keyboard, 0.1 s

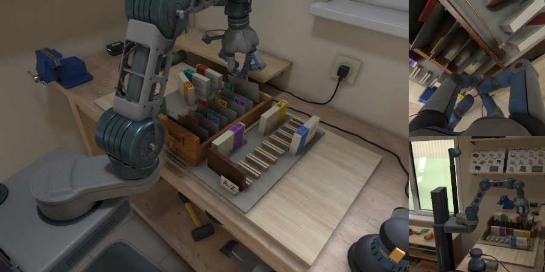R 129 430 811, 17 98 7, 67 -16 72, 0, tips 0 -9 157, 21 0 124, 0 8 156, -21 0 124. Base. Camera 604, 1 65 76, 100 -2 0

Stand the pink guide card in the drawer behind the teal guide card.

> d5 f6 w2 j1
